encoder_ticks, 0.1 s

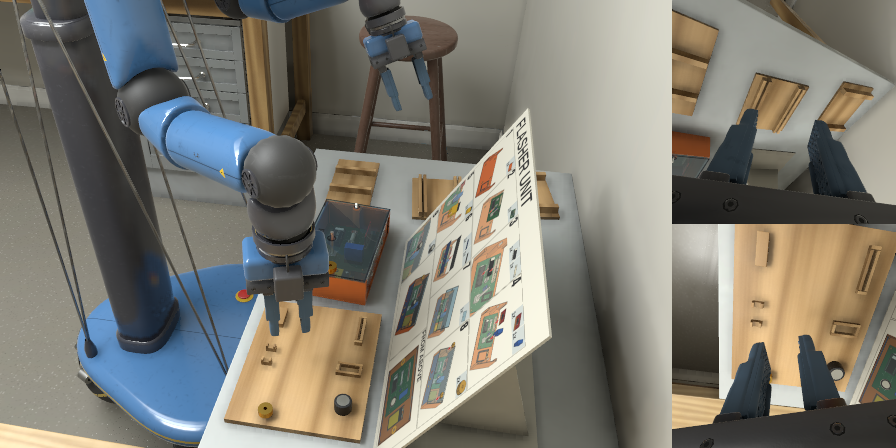R joints 42 9 97 0 -106 30, 384 -488 94, 0 1 -100, 95 32 0, 27. L joints -26 3 112 0 -89 -48, 489 18 154, 39 -19 -90, 89 32 32, 46. Torso joints 755. Base. Camera 542 -1037 695, -14 77 -62, 98 18 0
2525,2151,3149,2050,840,2384,27,1755,2077,3320,2048,1037,1507,46,755,0,0,2048

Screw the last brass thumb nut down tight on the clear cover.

2575,2189,3096,2047,858,2100,27,1755,2078,3320,2048,1037,1508,46,755,0,0,2048
